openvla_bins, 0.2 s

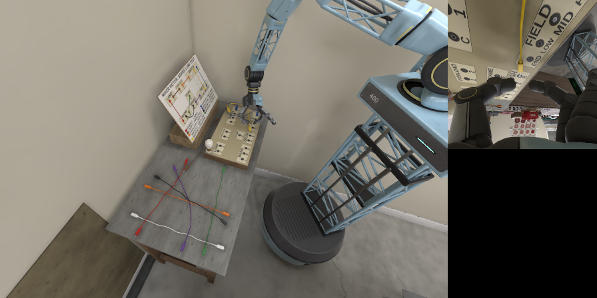R 162 -150 1186, 1 90 44, 100 -2 1, 23, tips 0 -24 158, 30 124 157, 0 22 160, -30 125 157. Base. Camera 1732, 6 -61 -79

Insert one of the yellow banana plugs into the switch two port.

128 134 137 128 128 128 39 128 128 128 128 128 128 128 128 128 128 128 128 128 128 128
